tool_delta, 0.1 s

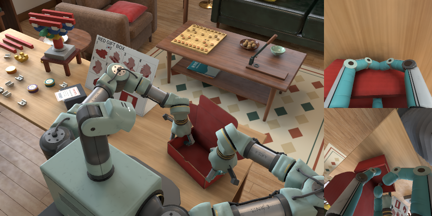R 204 909 667, -1 98 21, -97 -6 22, 9, tips 0 0 147, 16 10 108, -16 10 109. L 96 1050 940, 10 99 10, 17 -11 98, 5, tips 0 9 130, 6 0 130, -13 -10 133. Base. Camera 1806, 0 67 74, 100 0 0

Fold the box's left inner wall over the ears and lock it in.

R500500500500500500501t500500500i500500500m500500500 L502501500500500497495t500492495i488503491m515512486
